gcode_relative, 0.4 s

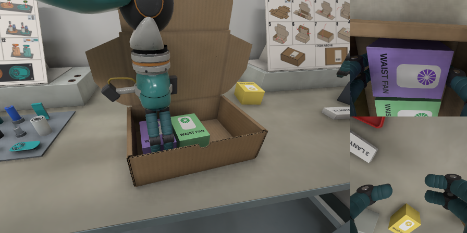R 535 -394 143, 0 1 -100, -69 72 0, 40, tips 0 -29 130, 12 28 131, -12 28 131. L 446 38 35, 0 0 -100, 97 26 0, 87, tips 0 53 145, 12 -52 147, -12 -52 147. Base. Head 0 33. Camera 197 0 252, 84 0 -55, 0 -100 0

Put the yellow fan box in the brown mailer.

T1 G91 G1 X21.7 Y-61.7 Z-12.7 A-0.5 B0.3 C20.9 S40.3
T2 G91 G1 X0.3 Y0.1 Z40.3 A0.0 B0.0 C0.0 S102.7
T2 M100 (thumb) 0.0 6.7 0.1
T2 M100 (index) 0.0 -5.3 0.1
T2 M100 (middle) 0.0 -5.3 0.1
